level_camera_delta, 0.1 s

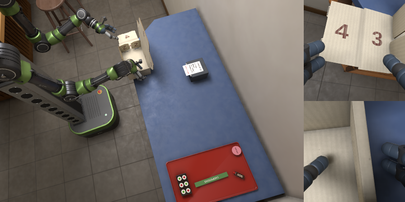R -165 1107 615, 48 87 6, 26 -8 -96, 67, tips 0 -42 142, 12 42 144, -12 42 144. L -362 1055 911, 68 72 9, 33 -20 -92, 76, tips 0 47 145, 12 -46 146, -12 -46 147. Base. Camera 1137, -8 93 34, 100 9 0

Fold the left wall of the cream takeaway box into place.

R494503502496501510509t500495503i500504502m500504502 L453538529532490502499t500499499i500500500m500500500 B500500500
